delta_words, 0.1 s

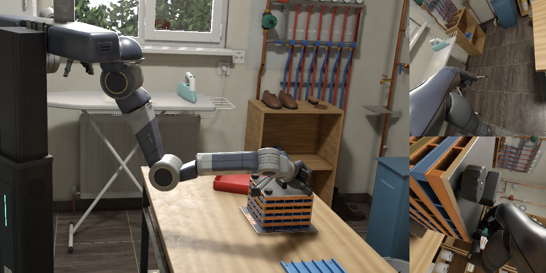R 372 614 1580, 83 56 3, -3 0 100, 9, tips 19 31 105, 17 65 109, 6 45 63, -11 43 56, -22 42 51. L -466 382 2099, 0 100 0, -67 0 -74, 96, tips 15 12 123, 21 -106 124, 4 -106 125, -13 -107 122, -28 -104 102. Base. Camera 746, 2 28 96, 100 -6 0

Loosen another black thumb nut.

R down 1 away 2 ccw 1 close 9t499522490i506473479m500499501r500500500l500500500 L right 0 B500500500
